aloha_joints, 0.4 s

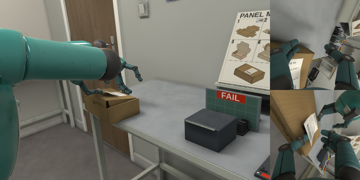R joints 91 15 -74 103 27 -115 109, 493 50 936, 75 -21 -62, 59 -18 78, 32, tips 0 -26 145, 12 24 147, -12 24 147. L joints 84 44 -63 74 -81 47 -29, 639 15 913, 27 -65 -71, 29 -65 70, 71, tips 0 35 146, 12 -53 147, -12 -53 147. Torso joints 452. Base. Camera 28 -726 1192, 60 74 -31, 75 -65 -9
[1.467, 0.767, -1.104, 1.285, -1.417, 0.828, -0.503, 0.56, 0.000, 0.035, 0.146, 0.012, -0.053, 0.147, -0.012, -0.053, 0.147, 1.591, 0.268, -1.293, 1.797, 0.467, -2.012, 1.901, 0.26, 0.000, -0.026, 0.145, 0.012, 0.024, 0.147, -0.012, 0.024, 0.147, 0.452, 0.000, 0.000, 0.000]

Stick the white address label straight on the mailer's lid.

[1.431, 0.806, -1.136, 1.350, -1.413, 0.773, -0.500, 0.41, 0.000, 0.035, 0.146, 0.012, -0.035, 0.147, -0.012, -0.035, 0.146, 1.685, 0.479, -1.369, 2.080, 0.703, -2.012, 2.089, 0.36, 0.000, -0.034, 0.144, 0.012, 0.028, 0.147, -0.012, 0.028, 0.147, 0.453, 0.000, 0.000, 0.000]
